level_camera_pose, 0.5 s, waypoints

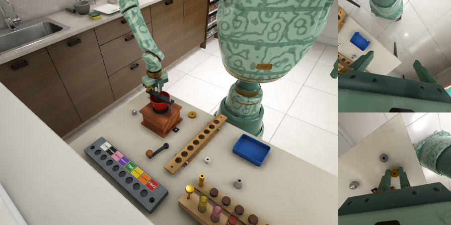R -83 632 770, 0 100 0, 83 0 56, 22. L 519 347 492, 1 100 0, 99 -1 -13, 110. Base. Camera 654, -3 70 72, 100 4 0
R479658442500600500583500556022 L630587373501600500599499487110 B500500500

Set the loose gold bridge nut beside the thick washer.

R479660443500600500583500556035 L630587373500600500599500487110
